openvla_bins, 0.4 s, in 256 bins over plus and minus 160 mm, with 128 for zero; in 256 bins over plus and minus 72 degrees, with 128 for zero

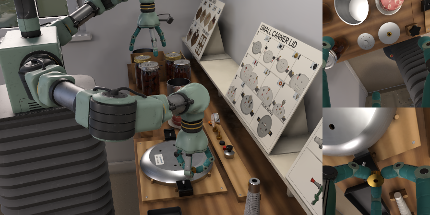R 91 194 998, 4 91 40, 68 27 -68, 19, tips 0 -18 132, 15 9 132, -15 9 132. L -45 -246 1405, 5 90 43, 29 40 -87, 142, tips 0 82 147, 71 -41 147, -71 -41 147. Base. Camera 673, -5 -90 -43

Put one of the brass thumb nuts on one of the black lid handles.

114 129 132 125 69 103 8 128 128 128 128 128 128 128 128 128 128 128 128 128 128 128 255 128 128 128 128 128 128 128 128 128 128 128 128
